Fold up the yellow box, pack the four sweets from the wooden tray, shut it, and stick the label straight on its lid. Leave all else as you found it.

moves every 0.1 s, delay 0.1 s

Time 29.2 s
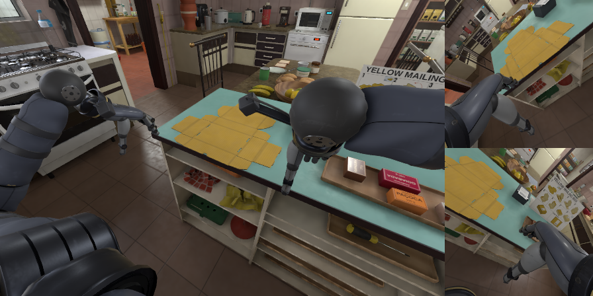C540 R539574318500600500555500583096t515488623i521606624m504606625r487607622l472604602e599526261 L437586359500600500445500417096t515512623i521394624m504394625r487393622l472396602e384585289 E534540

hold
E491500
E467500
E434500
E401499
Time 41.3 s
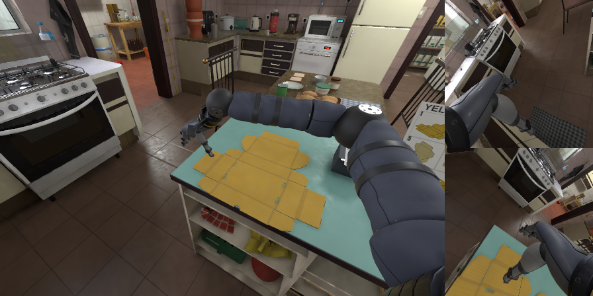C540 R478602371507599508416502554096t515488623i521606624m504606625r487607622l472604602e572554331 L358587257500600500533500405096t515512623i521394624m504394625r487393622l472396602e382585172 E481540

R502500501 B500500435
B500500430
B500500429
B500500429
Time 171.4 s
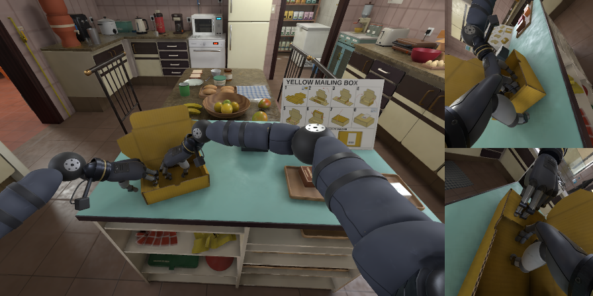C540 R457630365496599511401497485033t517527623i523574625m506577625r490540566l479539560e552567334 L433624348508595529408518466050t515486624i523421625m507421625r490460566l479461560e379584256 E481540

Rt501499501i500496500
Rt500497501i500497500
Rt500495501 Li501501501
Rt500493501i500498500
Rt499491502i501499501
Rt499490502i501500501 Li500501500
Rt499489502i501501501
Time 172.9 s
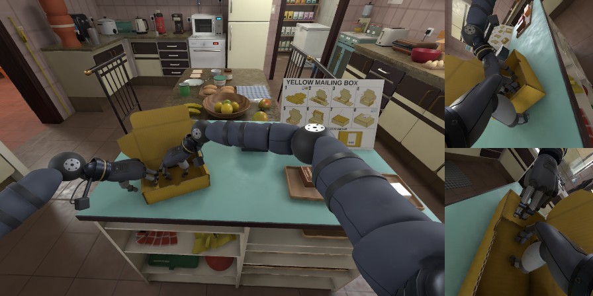C540 R457630365496599511401498485036t516524624i524574625m506577625r490540566l479539560e552567334 L433624348508595529408518466050t515486624i524420625m507421625r490460566l479461560e379584256 E481540

Rt496477501i501509501 Li499502500
Rt496476501
Rt497476500i501509501
hold
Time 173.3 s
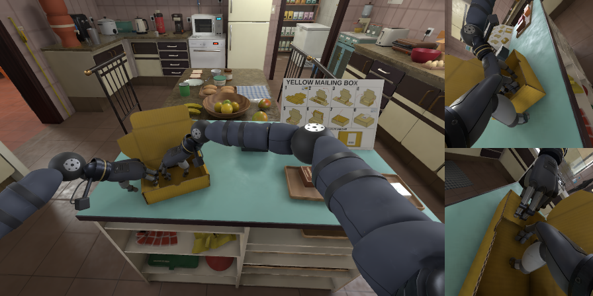C540 R457630365497599511401498485045t514517625i524577626m506577625r490540566l479539560e552567334 L433624348508595529408518466050t515486624i523420625m507421625r490460566l479461560e379584256 E481540

Rt499480499
Rt500486499
Rt501490500
Rt502495500i500505500 Li501502500
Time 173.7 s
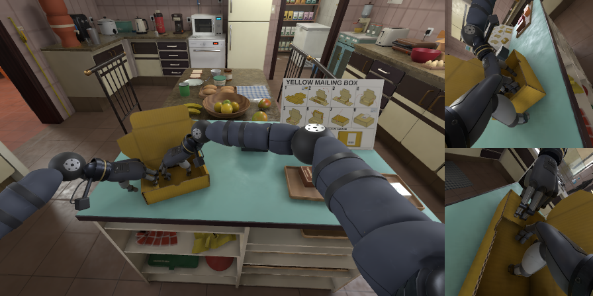C540 R457630365495599510401497485058t512505624i524579626m506577625r490540566l479539560e552567334 L433624348508595529408518466050t515486624i523421625m507421625r490460566l479461560e379584256 E481540

Rt503499500
Rt503503500i500504500
Rt504505501i500503501 Li500502501
Rt504507501i500501501
Rt504510501
Rt505512501i499499501 Li500501500
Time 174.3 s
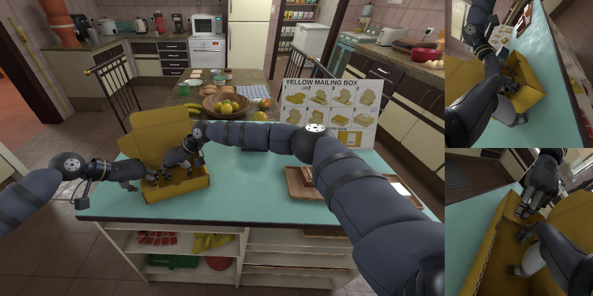C540 R457630365496599511401498485059t512505624i524581625m506577625r490540566l479539560e552567334 L433624348508595529408518466050t515486624i524421626m507421625r490460566l479461560e379584256 E481540

Rt505514500
Rt506516500i499497501
Rt506517499i499496500
Rt506519499i499495500 Li500500499
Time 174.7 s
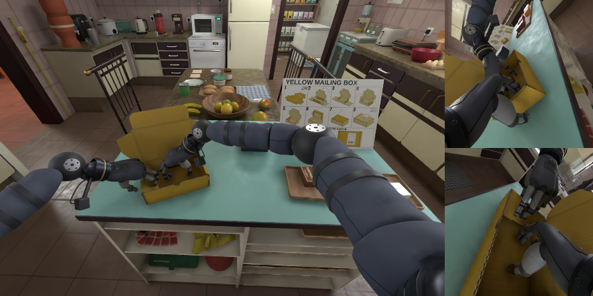C540 R458630365496599511401497484058t513507624i525582626m506577625r490540566l479539560e552567334 L433624348508595529408518466050t515486624i524422626m507421625r490460566l479461560e379584256 E481540

Rt507520499i498494500
Rt506520499i498493500
Rt506519498i498492499
Rt506518498i499491499
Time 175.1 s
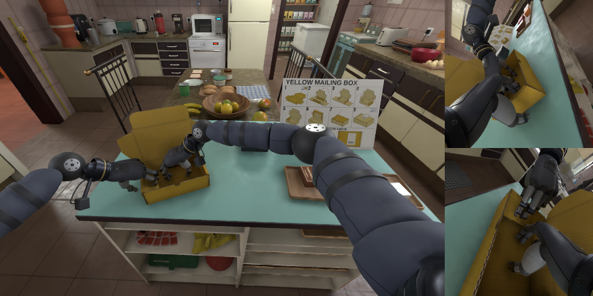C540 R458630365496599511401498484050t515514624i524581626m506577625r490540566l479539560e552567334 L433624348508595529408518466050t515486624i524421625m507421625r490460566l479461560e379584256 E481540

Ri499490499
hold
Rt503510499i499492500 L500503503499500503500t500503500i500497500m500497500
Rt502506500 L501505504497500507500i500497501
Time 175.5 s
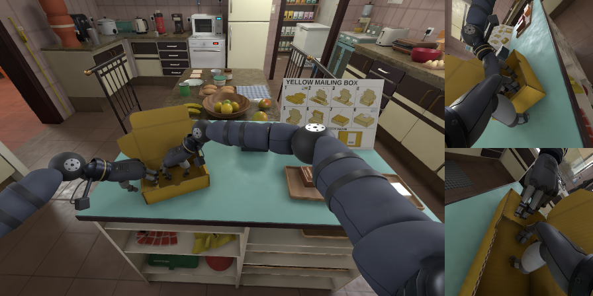C540 R457630365496599511401498485037t518525623i523576625m506577625r490540566l479539560e552567334 L433624348507595529408517465050t515486624i524420625m507421625r490460566l479461560e379583256 E481540

Rt501503500 L503506505496499510500i500497501
Rt501500501i500495500 L504506505496499511500i500498501
Rt500499501 L502505504496500508500
Rt500497501i500496500 L500504504498500504500
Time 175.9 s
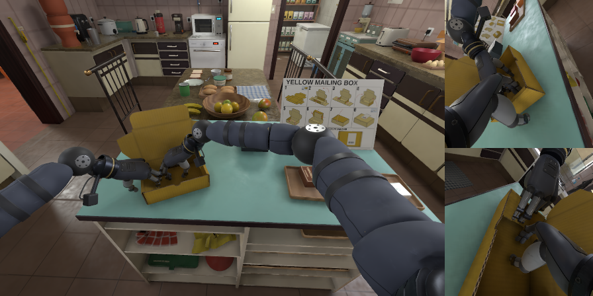C540 R457630365496599510401497485035t518526623i523575625m506577625r490540566l479539560e552567334 L435625349493597524407502464056t515489624i524417626m507418625r490460566l479461560e381580261 E481540

Rt499495501i501496500
Rt499494502 Li500501499
Rt498493502i501498500
Rt498492502 Lt500495500i500498499m500505500
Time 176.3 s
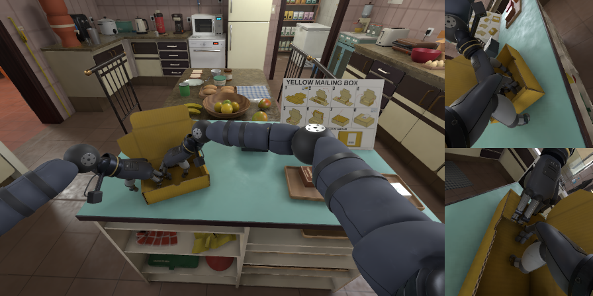C540 R457630365496599511401497485036t518525623i523574625m506577625r490540566l479539560e552567334 L435625349491597523407500464056t515489624i524416625m507418625r490460566l479461560e382579262 E481540

Rt497490502i501499500 L500504503499500502500i500498500
Rt497488501 L500504503498500503500t500495500m500505500
Rt496487501i501500500 L501504503498500503500t500496500m500499500
Rt496486501 L501504503498500503500t500496500
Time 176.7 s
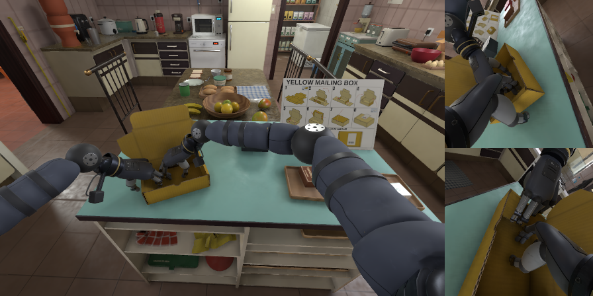C540 R457630365496599511401498485036t517524623i523574625m506577625r490540566l479539560e552567334 L435626349488597522407497464051t515484624i524414625m507421625r490460566l479461560e382579263 E481540

Rt495485502i501502501 L500504503498500503500
Rt495485502i501503501 L499503503499500503500t500497500
Rt495484501i501504501 L499503503499500503500t500497500
Rt494482501i501505501 Lt500497500
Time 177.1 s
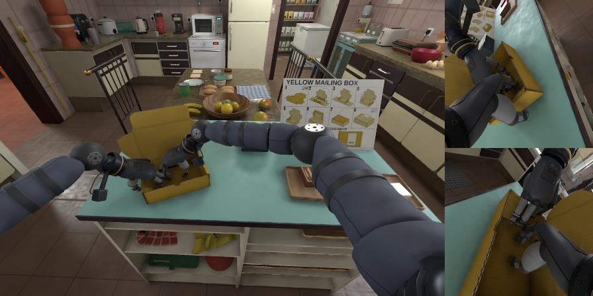C540 R457630365496599511401498485037t517523624i523573625m506577625r490540566l479539560e552567334 L435626349484597521407492464049t515480624i524414625m507419625r490460566l479461560e383578264 E481540

Rt494481501 L499503503499500501500t500497500
Rt494480501i502507501 L498503503t500497500
Rt493479501 Lt500497500
Rt493478501i502508501 L498503502t500497500
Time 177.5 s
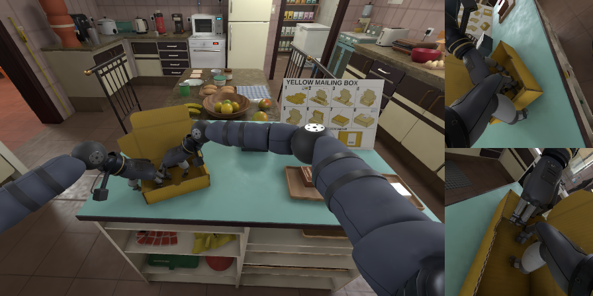C540 R457630365496599511401498485038t516522623i523574625m506577625r490540566l479539560e552567334 L435626349483596520407491464045t515477624i524414625m507418625r490460566l479461560e383578265 E481540

Ri502507501 L497502502500500499500t500497500
Rt495482500 L497502502500500497500
Rt497485499 L497501503501500495500t499497500m500501500
L497500503502500494500m500501500
